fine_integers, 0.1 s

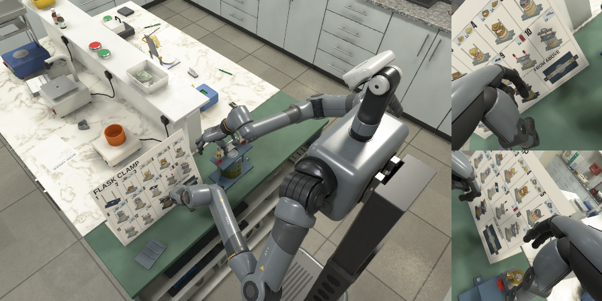R 517 143 1117, 0 1 -100, 79 62 1, 83, tips 17 -7 122, 28 92 125, 6 93 125, -13 40 66. L 451 350 1034, 1 0 -100, -100 -2 -1, 19, tips 17 -21 108, 26 -71 109, 6 -44 75, -13 -40 67. Base. Camera -144 700 2180, 46 -44 -78, -69 -72 0
51700,14250,111670,13745,28241,103,8276,1702,-662,12199,2774,9249,12498,560,9279,12473,-1313,4022,6553,45128,34969,103363,-22325,21980,-34,1942,1692,-2144,10777,2616,-7090,10881,560,-4383,7491,-1308,-3994,6652,0,0,0

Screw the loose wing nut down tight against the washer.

51984,15388,111655,16225,26789,57,8449,1702,-362,12399,2769,9641,12482,560,9737,12472,-1318,4029,6644,45107,34986,103362,-22325,21981,-39,1943,1679,-2124,10783,2647,-7050,10873,560,-4388,7428,-1329,-4014,6613,-2,-1,-2
